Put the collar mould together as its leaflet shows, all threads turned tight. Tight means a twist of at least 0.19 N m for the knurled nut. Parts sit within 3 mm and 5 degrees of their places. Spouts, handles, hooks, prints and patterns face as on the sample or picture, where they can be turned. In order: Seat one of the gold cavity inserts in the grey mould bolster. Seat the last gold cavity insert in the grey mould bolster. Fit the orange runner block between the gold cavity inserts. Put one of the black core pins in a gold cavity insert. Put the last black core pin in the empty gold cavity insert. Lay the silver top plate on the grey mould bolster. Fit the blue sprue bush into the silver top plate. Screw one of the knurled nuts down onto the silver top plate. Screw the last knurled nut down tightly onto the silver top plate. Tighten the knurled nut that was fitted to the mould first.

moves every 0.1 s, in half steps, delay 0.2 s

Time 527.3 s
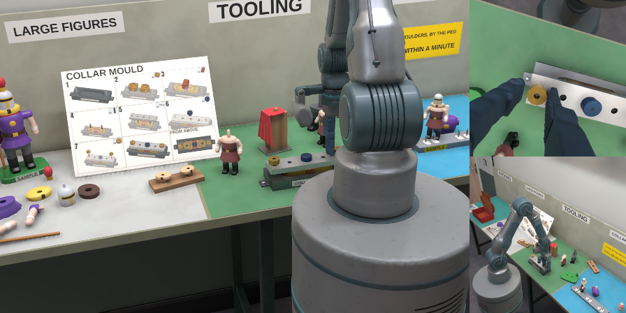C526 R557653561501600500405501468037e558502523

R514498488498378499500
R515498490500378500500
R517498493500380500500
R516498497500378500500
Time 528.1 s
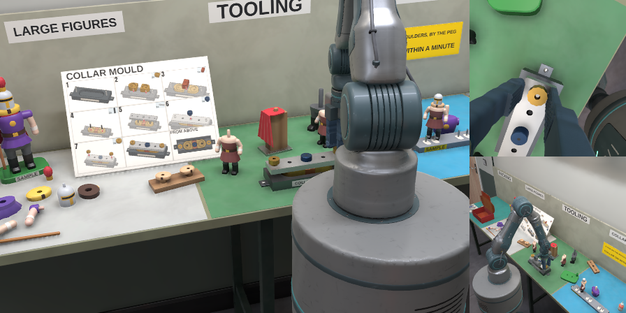C526 R563653558500600500543500410037e561501522

R507498510501396499500
R501496509502420499500
R496496506500450500463
R496498501500476500500
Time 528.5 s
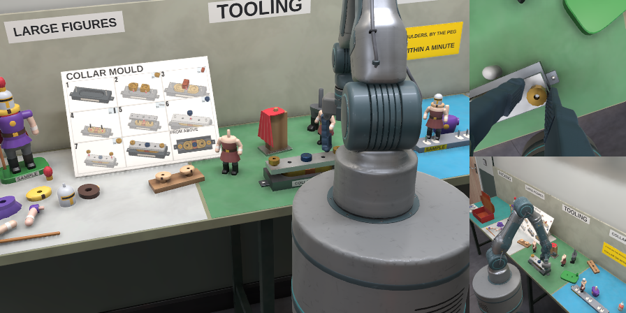C526 R565653560500600500594500465037e563502522

hold
R498498498
hold
hold
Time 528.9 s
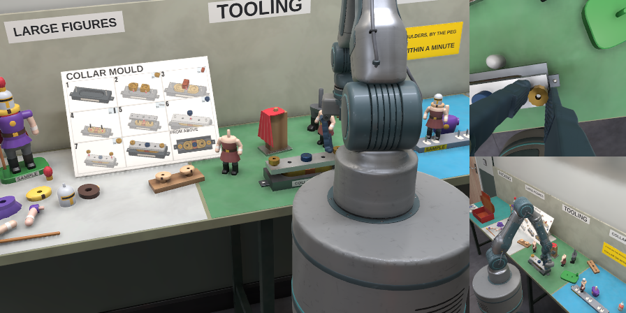C526 R564653561501600500598499481028e562502523

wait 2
R497498496500522502500
R496498493500546500500
R496498491502576500500
R492498488503598501500
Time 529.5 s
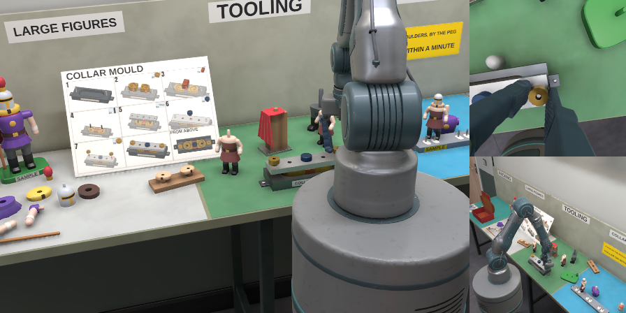C526 R564653561501600500597499476027e562502523

R490498489503612501500
R487498490501618502500
R485498493502618501500
R484498496502618501500
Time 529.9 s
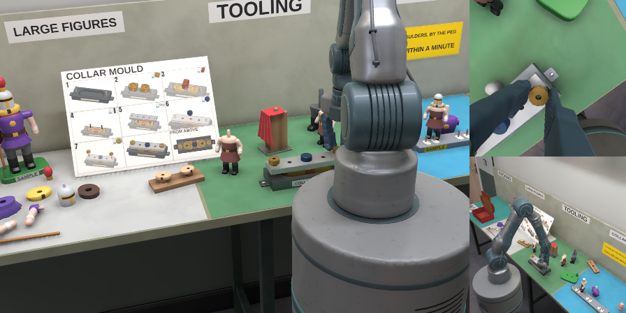C526 R563653559501600500565499424028e562502522

R485498500502618501500
R486498503502618500500
R487498506502618500500
R487498506502620499500
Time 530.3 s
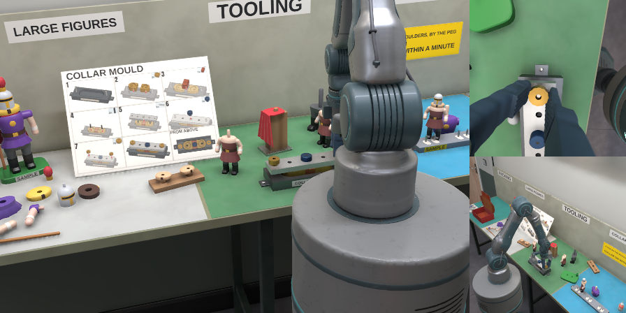C526 R560653558501600499489499401028e560501522

R490498510503620501500
R491498511503618500500
R496498512503618500500
R499498513503618499500
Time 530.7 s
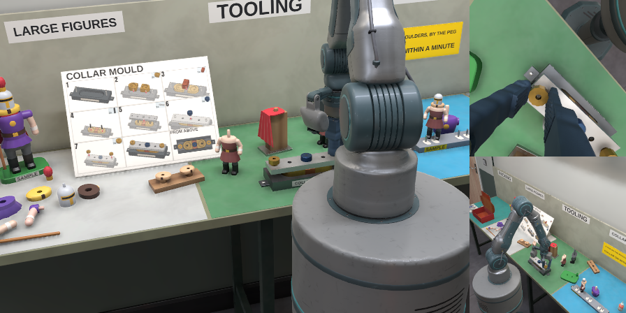C526 R558653560500600499419500441028e559502523

R501498513502618498500
R504498512502618498500
R506498511502618498500
R508498510501618497500
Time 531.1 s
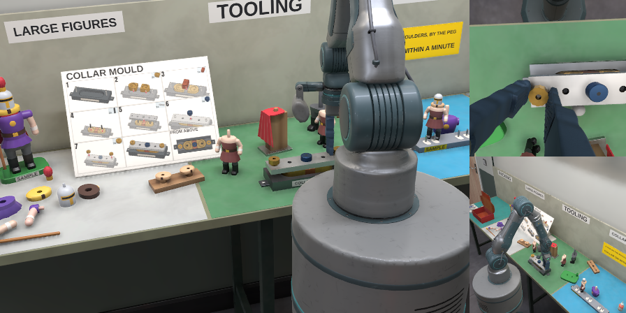C526 R557653562499600499402500519028e559503524

R512498506501618497500
R513498504500618497500
R513498501499618497500
R513498499499618497500
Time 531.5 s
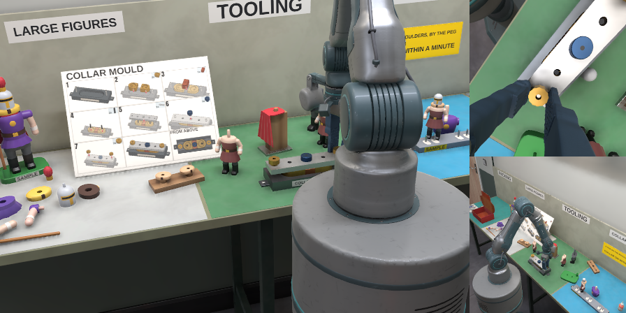C526 R559653565499600500456500590028e560503524

R513498496498618498500
R514498493498618498500
R512498491498616499500
R510498488497610499500
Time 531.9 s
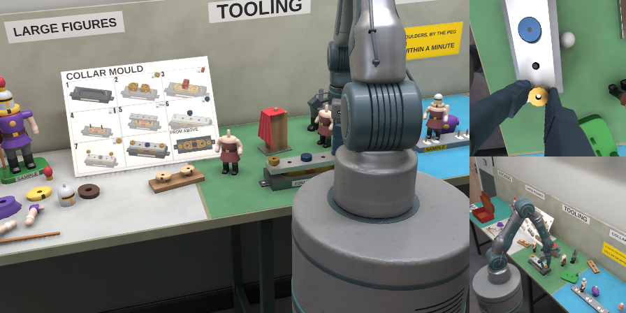C526 R562653565499600501526500597028e561503524

R507498489497590500500
R502498491497566500500
R502498494497536501500
hold
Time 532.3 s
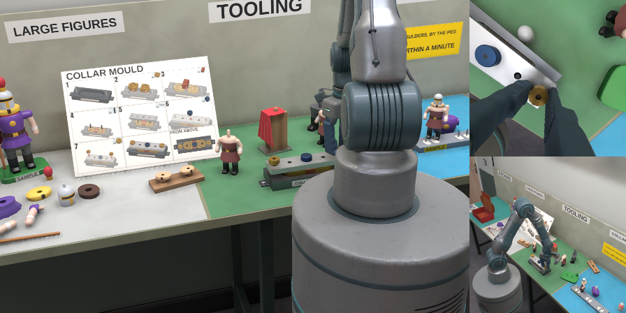C526 R564654564500600501584499554028e562503524

hold
hold
R499498497498500499510
R499498497498500499509
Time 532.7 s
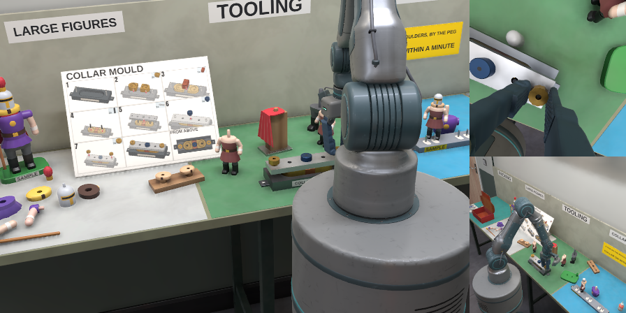C526 R564654563500600501592500540028e562503524

hold
R499498497499500502500
R498498499499490502500
R499498502500472500500
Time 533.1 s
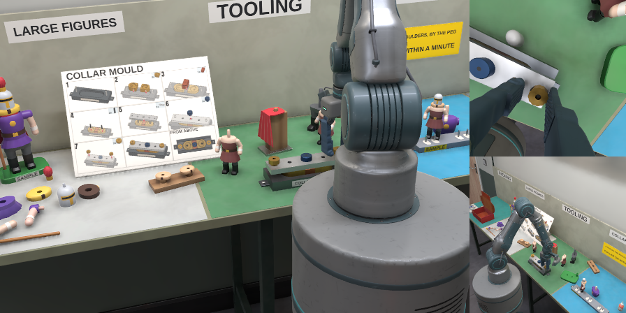C526 R564654563501600500592499540037e562503524

R498498505500446500500
R494498508500418500500
R490498508500400500500
R488498507501392501500
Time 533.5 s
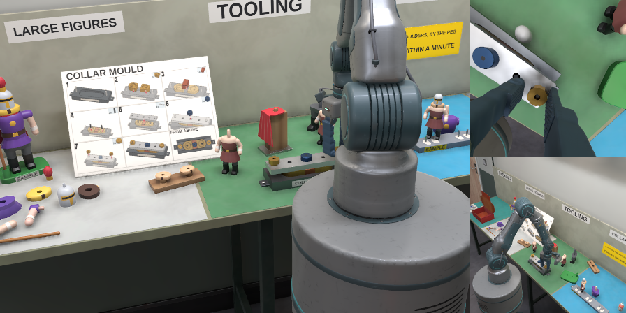C526 R564654564500600500579500562037e562503524

R485498503501390502500
R485498501500388500500
R485496498500388500500
R484496495500388500500
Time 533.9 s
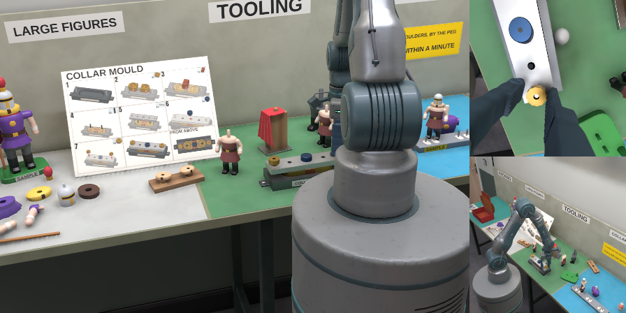C526 R561654566500600500506500600037e561504525

R485498492500390500500
R487498489500392500500
R491498488499406502500
R496496489499428502500
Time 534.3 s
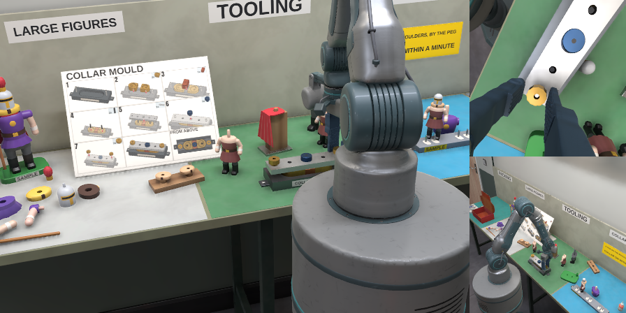C526 R558654565501600500442501582037e559503525

R499498490500454500463
hold
R500498496500494500500
hold
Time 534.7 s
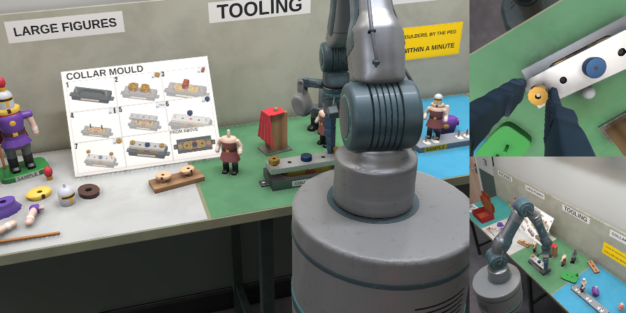C526 R558653564500600500412500548029e559503524

hold
hold
R501498497500512500500
R502498499500524500500
R502498499499530498500
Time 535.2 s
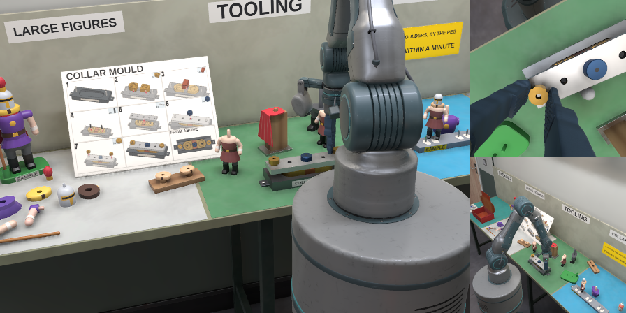C526 R558653564500600500412500547028e559503524

R502498499499532498500
R502498499500532500500
R502498499500530500500
R501498499500530500500
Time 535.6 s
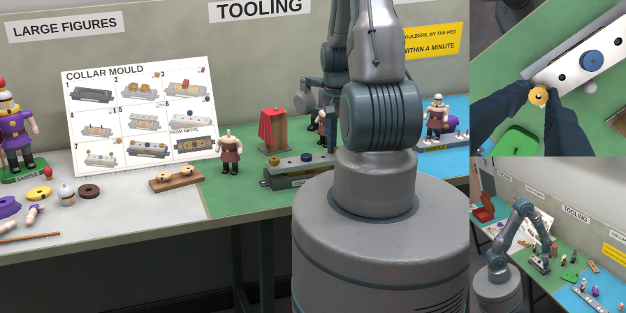C526 R558653564500600500422500562028e559503524

R501498499500530500500
R501498499500530500500
R501498498500530500500
R501498498500530500500
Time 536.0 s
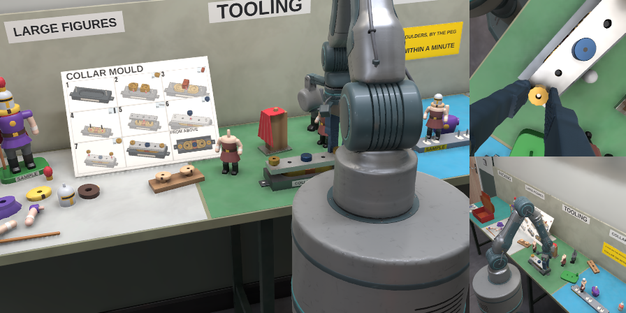C526 R559654565500600500439500579028e560503524

R501498498500530500500
R501498498500530500500
R501498498500530500500
R501498498500530500500
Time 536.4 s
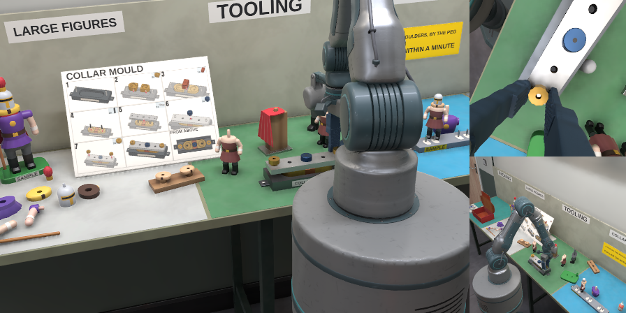C526 R559654565500600500454500589028e560503524

R501498498500532500500
R501498498500532500500
R501498498500530500500
R502498498500530500500
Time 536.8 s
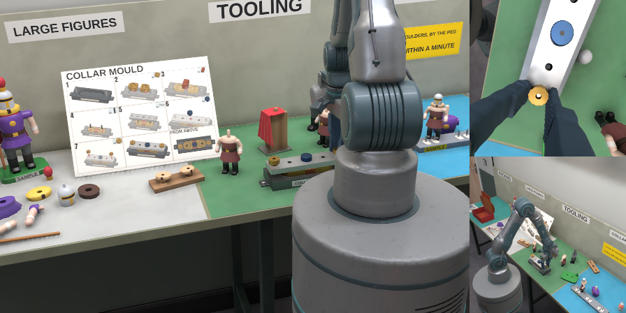C526 R560654565500600500473500596028e560503525

R502498498500532500500
R502498498500532500500
R502498498500530500500
R500498498500500500500
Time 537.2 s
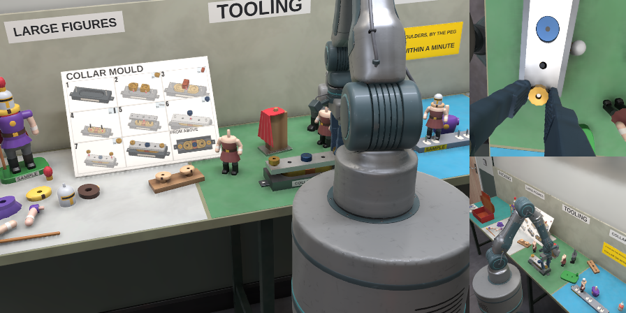C526 R561654565500600500493500600028e561503525

R498498498
hold
hold
hold
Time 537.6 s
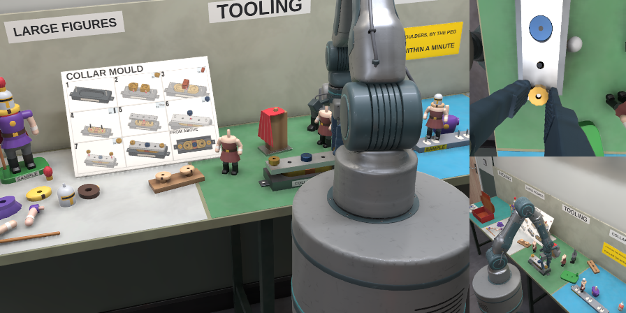C526 R561654565500600500500500600028e561503525

hold
R500498498500504500500
R500498498500508500500
R500498498500510500500
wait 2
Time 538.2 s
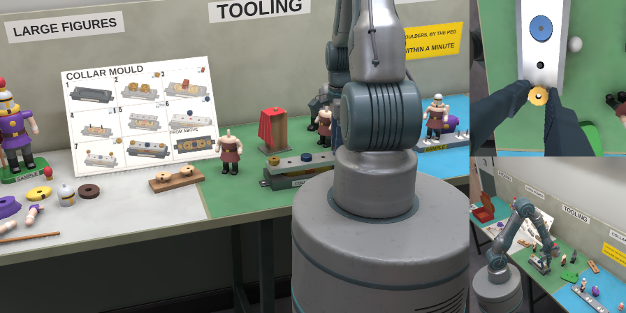C526 R561654565500600500501500600028e561503525

R500498498500504500510
hold
hold
hold
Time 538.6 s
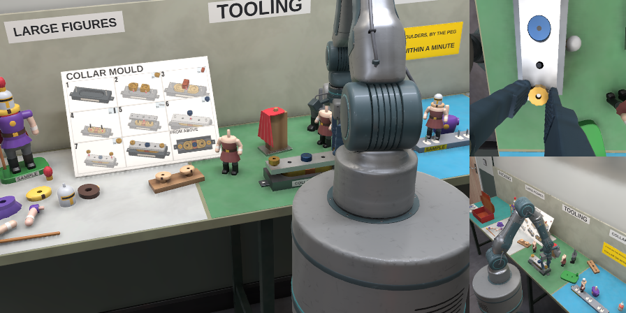C526 R561654565500600500503500600029e561503525

hold
hold
R500486498
R498470500500498500500
R492450498500492500500
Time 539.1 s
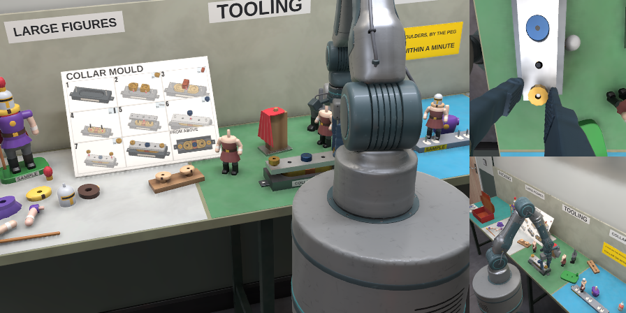C526 R561653565500600500504500600038e561503524

R482440495500484500503
R462446487500464500500
R440464479500444500500
R416480473500424500500
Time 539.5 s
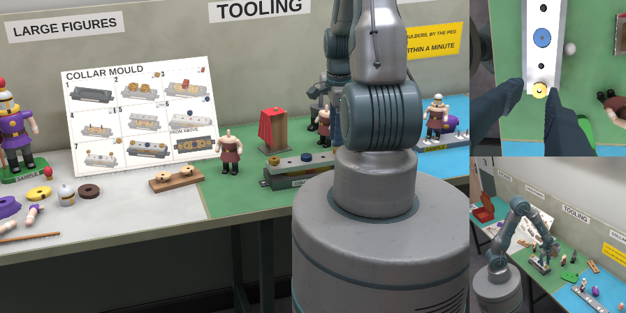C526 R559644565500600500496500600038e560499518

R402490469500410500500
R396492464500404500500
R396494464500402500500
R396492467499402502500
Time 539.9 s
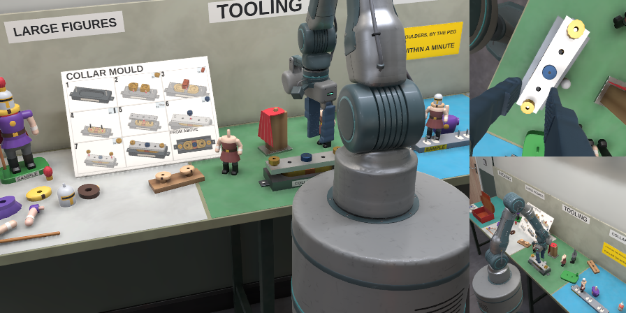C526 R542641560501600500445500583041e553496511

R400496467500406503500
R411502471499418503500
R429516476499434503500
R454534483499456502500
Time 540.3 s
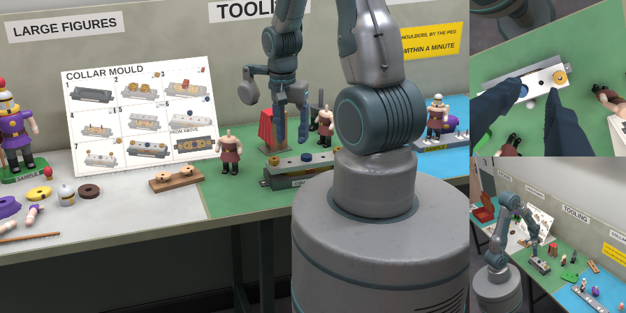C526 R520640553501600501403501526041e542496507

R474548490498474502500
R492552495
R498546498
R504532498
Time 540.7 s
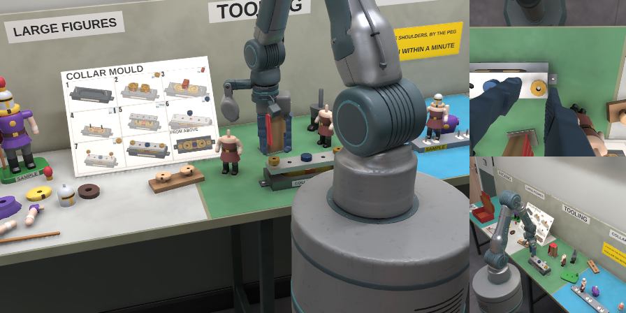C526 R513648551500600500400500503041e535500513

R506518498500500500460
R506508498
hold
hold
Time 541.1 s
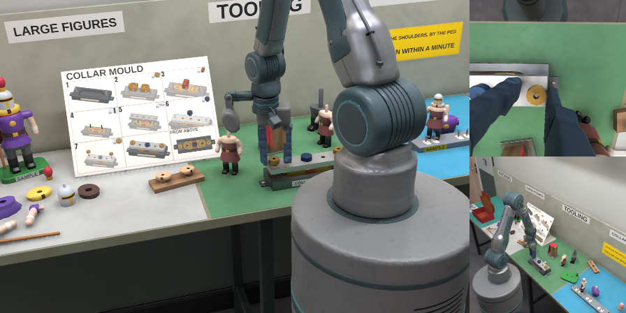C526 R514653551500600499400500503037e533503516

hold
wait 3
R498498500502512502500
R498498502502524502500
R498498502502530500500
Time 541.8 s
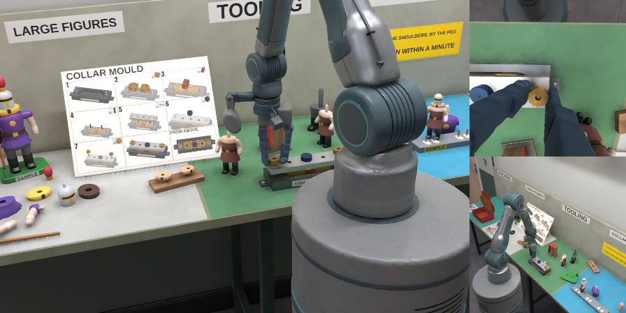C526 R515654551500600499400500503028e533503517

R498498502502530500500
R498498502502532502500
R498498502500532502500
R499498502500532500500
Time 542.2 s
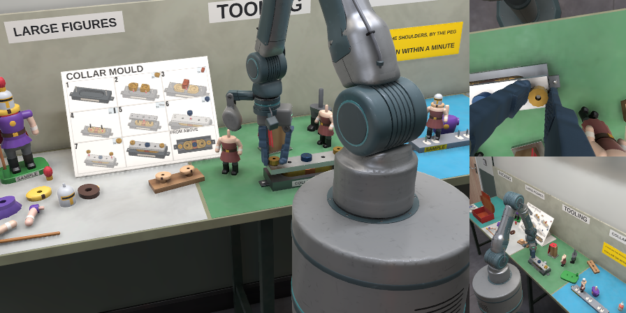C526 R515654552500600500402500520028e533503517

R499498503500532500500
R499498503502532499500
R499498503502530499500
R501498502501532502500
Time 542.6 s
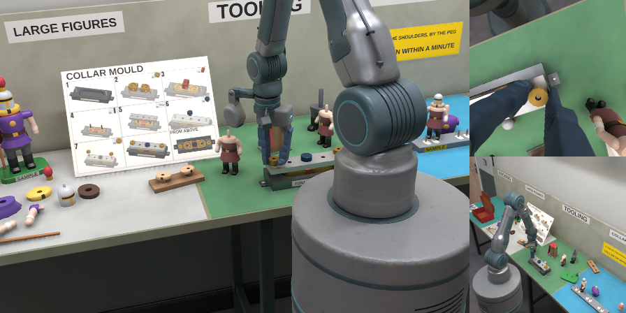C526 R515654552500600499409500541028e534503517

R501498502501530502500
R500498500500524500500
R500498500500516500500
R500498500500512500500
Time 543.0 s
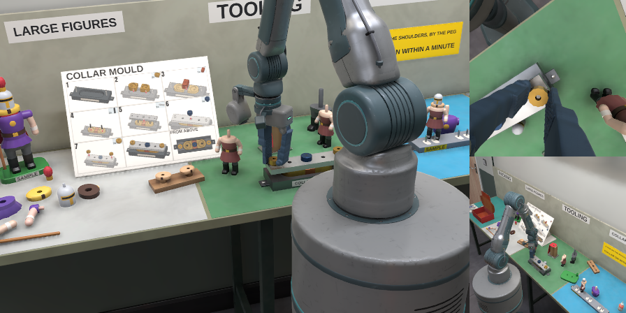C526 R515654553500600500419500559028e534503518

R500498500500512500500
R500498500500512500500
R500498500500512500500
R500498500500518500500
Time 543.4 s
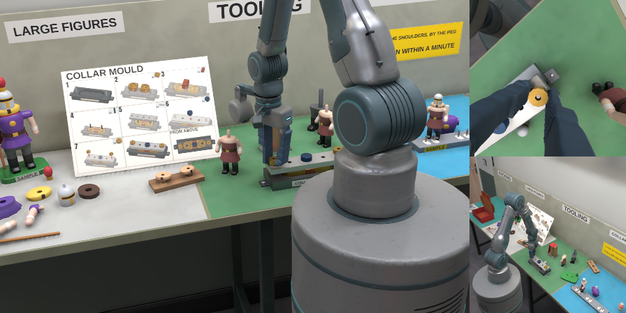C526 R515654553500600500425500567028e534503518

R500498500500524500500
R500498500500522500500
R500498500500518500500
R500498497500500500500
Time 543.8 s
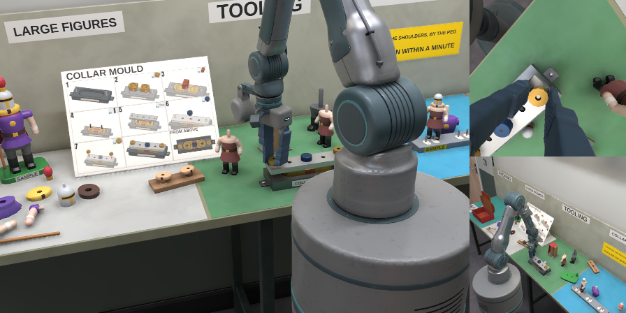C526 R516654554500600500433500574028e534503518

R500498497
hold
hold
hold
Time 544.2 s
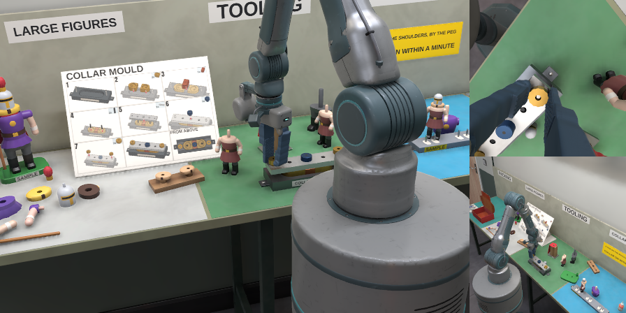C526 R516654554500600500436500576028e534503518

R500498497500500500500
R501498498500504500500
R501498498500510500500
hold
R501498498500506500500
hold
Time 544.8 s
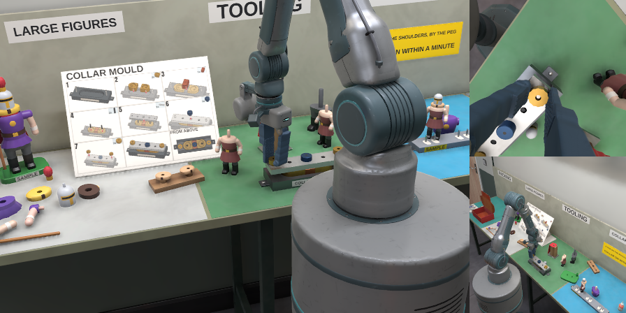C526 R516654554500600500438500578028e534503518

hold
R500498497500502500510
hold
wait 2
R501498498
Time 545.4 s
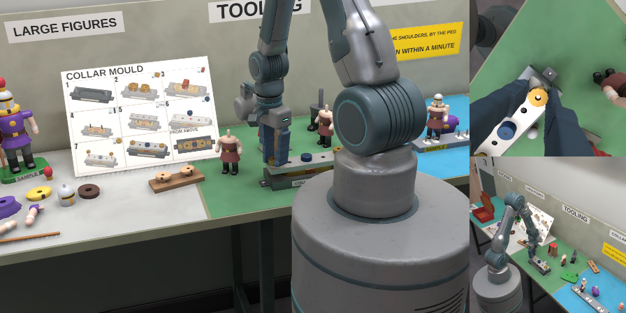C526 R516654554500600500439500579038e534503518

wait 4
R504498498
hold
hold
R503488500
R502474501
R502448501
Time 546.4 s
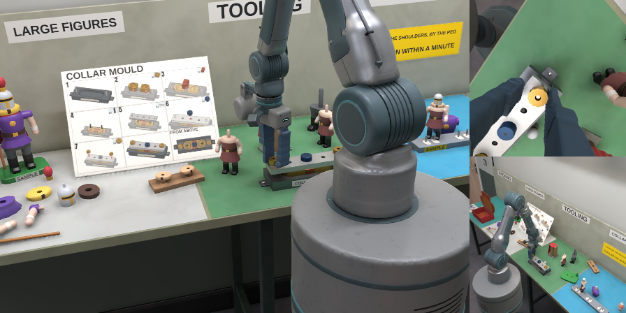C526 R516654554500600500439500579038e534503518

R501430498
R502422497
R502424497
R501440498
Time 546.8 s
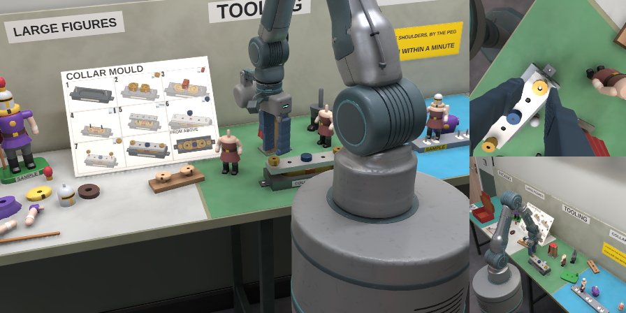C526 R516643554500600500439500579038e538499512

R501458498
R500480497
hold
hold
